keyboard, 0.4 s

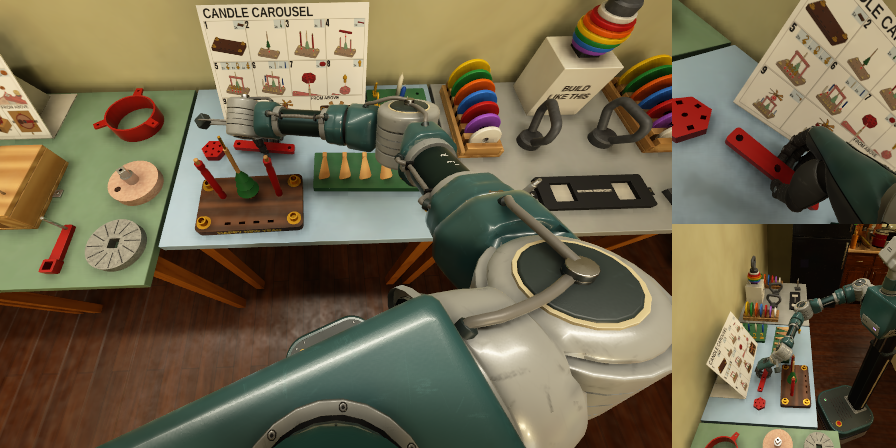R -199 596 518, 0 100 -1, 2 1 100, 24, tips 16 29 124, 21 68 125, 4 67 125, -13 66 121, -27 65 109. Base. Camera 1447, 0 91 41, 100 0 0

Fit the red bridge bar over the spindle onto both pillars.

> r22 x15
